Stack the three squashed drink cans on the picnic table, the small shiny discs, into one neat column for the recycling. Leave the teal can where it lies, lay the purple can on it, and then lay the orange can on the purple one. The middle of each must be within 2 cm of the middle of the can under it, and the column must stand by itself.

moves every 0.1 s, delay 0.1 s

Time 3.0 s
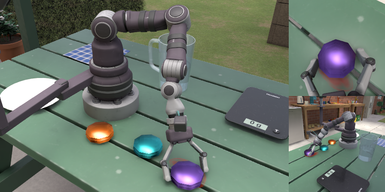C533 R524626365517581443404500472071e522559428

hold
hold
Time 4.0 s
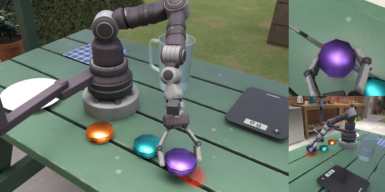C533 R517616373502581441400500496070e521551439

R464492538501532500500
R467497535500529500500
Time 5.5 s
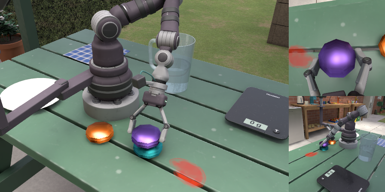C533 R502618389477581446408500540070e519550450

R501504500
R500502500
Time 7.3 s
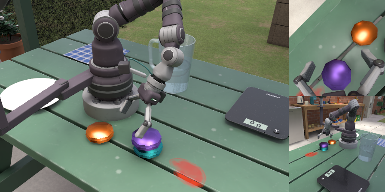C533 R490609389446583485473500596092e517542434

R478504510500541499500
R478505511500541499500
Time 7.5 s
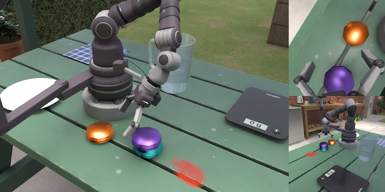C533 R485610391445584501503500600092e515542429

R479506513500541499500
R479507515500540499500e486500470
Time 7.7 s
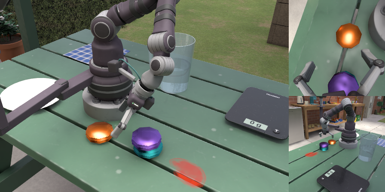C533 R483611393447584511521500598092e513541423

R480507516500539499500e485501472
R481508515500535499500
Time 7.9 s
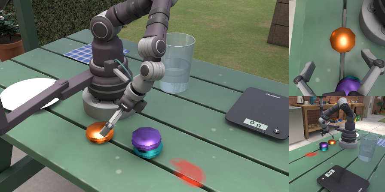C533 R479612395451584523544500590092e511541418

R485508513500530499500
R489507510499522499500
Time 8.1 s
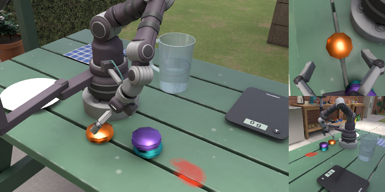C533 R476614398457584532560500580092e508541414

R493506507499515500500
R496504504500508500500
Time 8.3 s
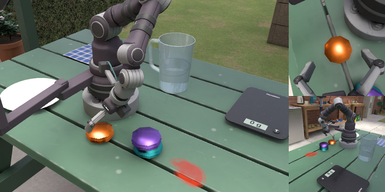C533 R475615400462585536569500572092e506542412

hold
hold
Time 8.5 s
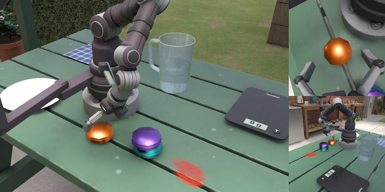C533 R474615400462585537570500571092e506542411

hold
R498505501
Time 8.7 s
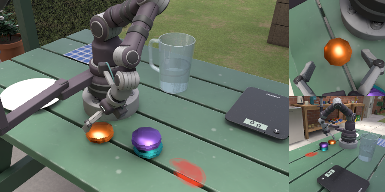C533 R474615400462585537570500571092e506542411

R496511503
R494519505
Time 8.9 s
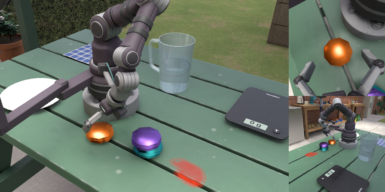C533 R473618400462585538570500571092e506543410

R493523506
R493522506
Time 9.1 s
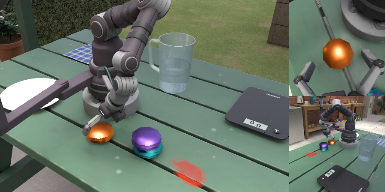C533 R472622401462585538570500571092e506545409

R494518505499500500468
R496512504
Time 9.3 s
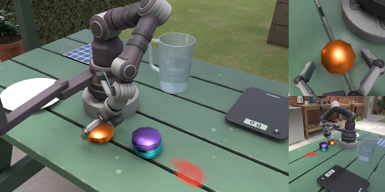C533 R471624402462585537570500571092e507548408

R498507502
hold
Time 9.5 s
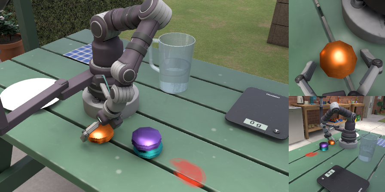C533 R471626403462585537570500571083e507549407

hold
hold
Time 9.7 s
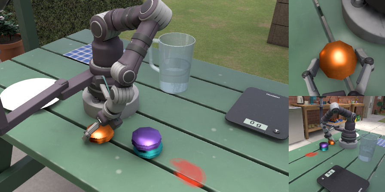C533 R471626403462585537570500571070e507549407

hold
hold
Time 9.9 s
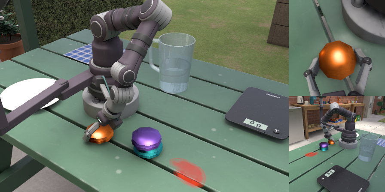C533 R471626403462585537570500571070e507549407

hold
R500495500500498500500
